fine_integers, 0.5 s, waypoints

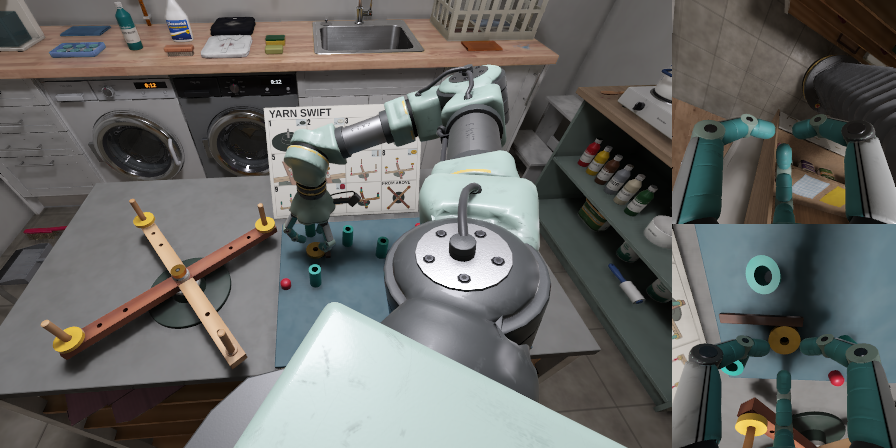R 348 -475 55, 0 0 -100, -12 99 0, 39, tips 0 -26 139, 25 14 140, -24 14 139. L 381 318 295, 0 0 -100, 3 -100 0, 22, tips 0 19 133, 17 -10 133, -16 -9 133. Base. Head -61 47. Camera 64 -70 636, 33 -59 -73, -87 -49 0
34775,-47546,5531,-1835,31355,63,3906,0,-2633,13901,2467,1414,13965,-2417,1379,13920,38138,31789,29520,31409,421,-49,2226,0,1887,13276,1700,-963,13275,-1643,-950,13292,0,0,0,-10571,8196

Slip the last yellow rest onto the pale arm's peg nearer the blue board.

34773,-47542,5532,-1838,31355,64,4853,0,-3088,14503,2831,1661,14625,-2948,1741,14669,38118,31788,29528,31408,420,-32,2237,0,1941,13313,1690,-950,13274,-1627,-1012,13324,-16,-5,-2,-10568,8196
